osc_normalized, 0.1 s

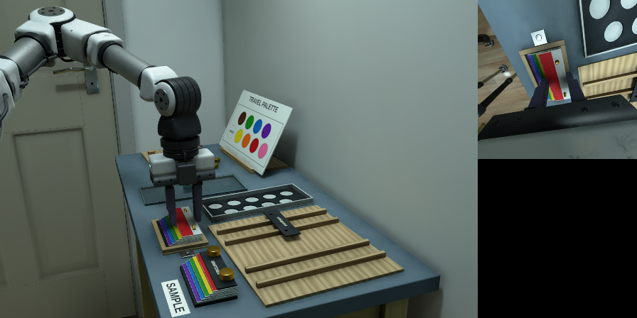R 573 36 36, 0 -3 -100, 100 5 -1, 35. Base. Camera 460 -749 407, 26 91 -31, 96 -28 -2

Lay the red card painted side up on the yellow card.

[0.000, 0.000, 0.000, 0.000, 0.000, 0.000, 0.09, 0.000, 0.000, 0.000]
